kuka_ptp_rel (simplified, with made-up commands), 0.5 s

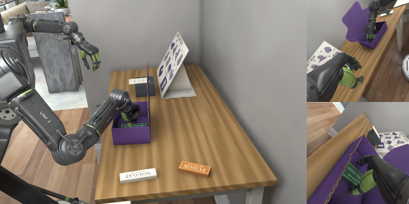R joints 26 24 -41 101 43 -65 -33, 466 -55 25, 23 -6 -97, 32 95 1, 83, tips 15 -2 124, 24 96 125, 6 96 125, -10 40 66, -21 39 59. L joints 67 93 -71 129 95 -49 -11, 360 294 208, 1 0 -100, -70 71 -1, 26, tips 15 -27 124, 23 -67 125, 7 -68 126, -10 -40 66, -21 -38 59. Torso joints 459. Base. Camera 218 -1157 701, 27 85 -45, 94 -33 -6

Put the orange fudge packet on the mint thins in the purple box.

R: PTP_REL {A1 5.16, A2 4.31, A3 5.05, A4 11.52, A5 5.95, A6 -12.00, A7 6.79}
R: GRIP(83.4)
L: PTP_REL {A1 0.12, A2 0.00, A3 0.13, A4 0.10, A5 0.03, A6 -0.19, A7 0.15}
L: GRIP(25.3)
SET_torso({t1 -0.9})
